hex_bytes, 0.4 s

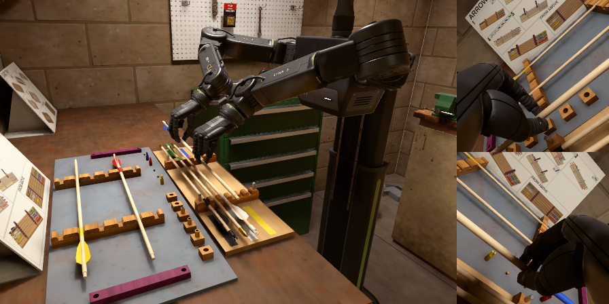R -137 312 909, -16 99 -7, -89 -17 -42, 5, tips 13 30 104, 20 47 106, 6 47 106, -8 34 52, -18 33 47. L -60 311 747, -16 98 -7, 89 17 42, 0, tips 13 -31 105, 14 -47 106, 5 -37 59, -8 -34 52, -18 -33 47. Base. Camera 445, 0 36 93, 100 -1 0

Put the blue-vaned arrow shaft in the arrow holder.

7FA804804800800800FFF8008008008008008008008008008008008008008008008007FE805800800800FF280080080080080080080080080080080080080080080049D73F7F9
